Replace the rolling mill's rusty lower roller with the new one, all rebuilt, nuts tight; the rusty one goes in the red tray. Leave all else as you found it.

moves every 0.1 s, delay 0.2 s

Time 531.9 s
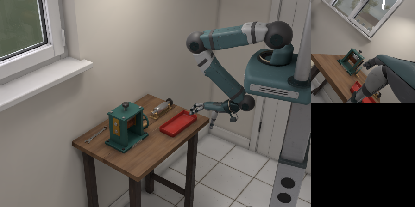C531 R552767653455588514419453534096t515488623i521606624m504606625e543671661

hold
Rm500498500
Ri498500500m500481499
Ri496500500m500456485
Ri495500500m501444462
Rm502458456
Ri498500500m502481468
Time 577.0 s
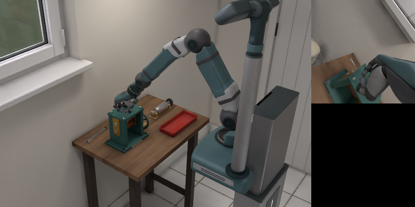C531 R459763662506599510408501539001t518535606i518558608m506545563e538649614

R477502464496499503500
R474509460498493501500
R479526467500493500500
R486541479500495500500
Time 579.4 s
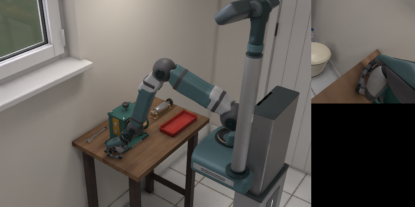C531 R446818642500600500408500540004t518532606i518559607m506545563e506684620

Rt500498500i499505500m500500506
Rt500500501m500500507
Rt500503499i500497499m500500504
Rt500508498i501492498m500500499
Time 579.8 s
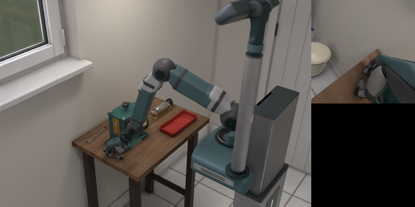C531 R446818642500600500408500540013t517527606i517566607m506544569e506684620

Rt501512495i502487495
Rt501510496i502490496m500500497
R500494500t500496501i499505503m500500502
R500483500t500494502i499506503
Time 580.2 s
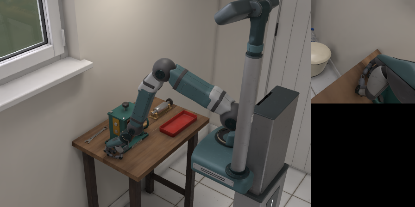C531 R446818642500600500408500540003t518534604i519560605m506543571e506684620

R500469500t500493503i499507504
R500458501t500497502i500502501m500500502
R500452501
R501450500t500501500i500499499
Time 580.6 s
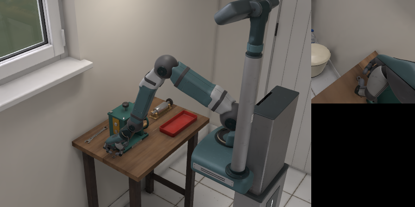C531 R446810642500600500408500540010t518529606i518565608m506543573e509678619

R501448500
R500448501
R500449502
R500449504
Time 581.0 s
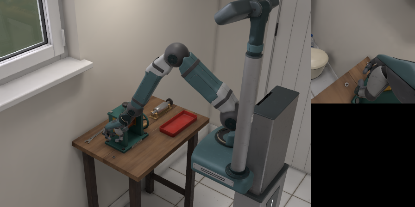C531 R446789643500600500408500540010t518529607i518565608m506543574e519663615

R498454513500502500500
R496465528500505500500
R494479541500507500500
R493492549500508500500
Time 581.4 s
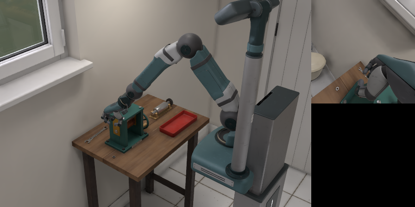C531 R446767645500600501409500541010t518529607i518565608m506543574e531652611

R494503550500508500500
R495514546500507500500
R497520534500505500500
R499522519
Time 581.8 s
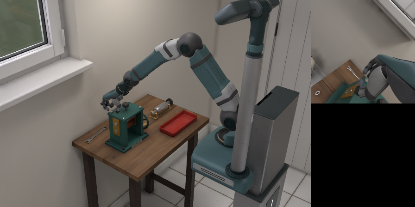C531 R443762664500600500414500551010t518529607i518565608m506543574e530656617

R500517507
R501508502
R501502501
hold
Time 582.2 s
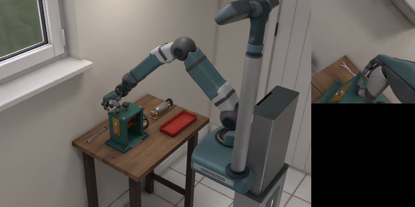C531 R442771673500600500416501555010t518529607i518565608m506543574e525662624

hold
R504499506500501500500
R507498510500502500500
R509498504
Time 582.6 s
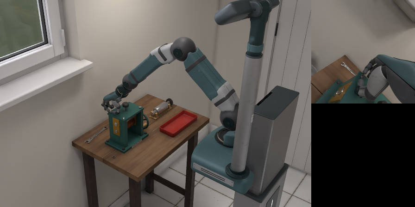C531 R442771674500600500416500555010t518529607i518565608m506543574e525662624

R509499495
R505500492
R500502493500499500500
R497502495
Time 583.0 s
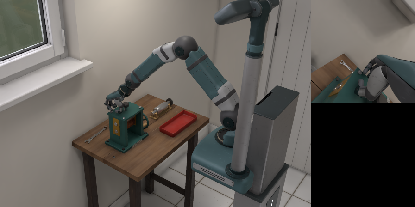C531 R446771674500600500417500556010t518529607i518565608m506543574e527661624

R495502495500499500500i500499500
R495502493500498499500
R496502492
R499501493500499500500i501496500
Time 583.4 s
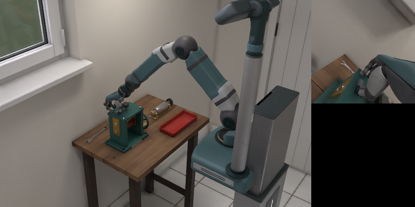C531 R445771673500600500417500556011t518529607i517567608m506543574e527661623

R501501493500499500500i501496499
R500500493i501494499
R498500494500499500500i501493498
R490500503500499500500i501493497
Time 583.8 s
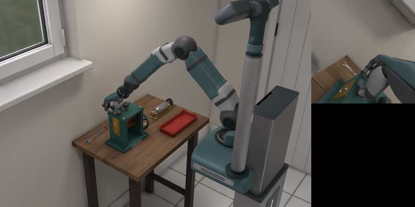C531 R444771671500600500416500554012t518529607i517568609m506543574e526660622

R484500512
R487501513500501500500i500501500
R496502509i499503501
R503501506t499502499
